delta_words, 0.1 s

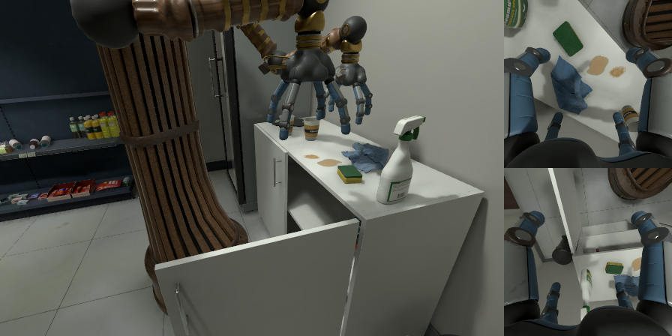R 135 182 650, 0 100 0, 61 0 79, 195, tips 0 -110 179, 109 0 179, 0 109 179, -109 0 179. L 345 236 944, 0 100 1, -98 0 -19, 179, tips 0 100 179, 99 0 179, 0 -99 179, -99 0 179. Camera 1282, -2 43 90, 100 5 0

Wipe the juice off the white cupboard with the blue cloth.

R right 0 tipaway 0 L right 22 down 17 near 9 cw 2 close 15t500494500i489500500m500511500r511500500
